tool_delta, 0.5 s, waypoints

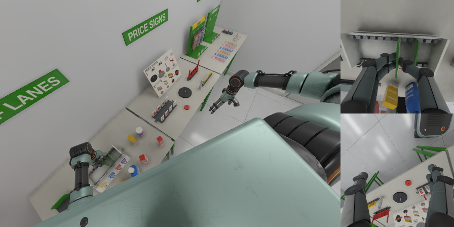R 333 620 421, 0 100 0, -91 0 -42, 126, tips 0 -75 146, 12 74 147, -12 74 147. L -445 806 112, -4 100 -6, 58 8 81, 0, tips 0 8 145, 12 -7 146, -12 -6 146. Base. Camera 911, 0 86 51, 100 0 0

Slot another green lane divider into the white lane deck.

R500500500 L500503531501500501500t500477487i500517491m500520490 B500500500
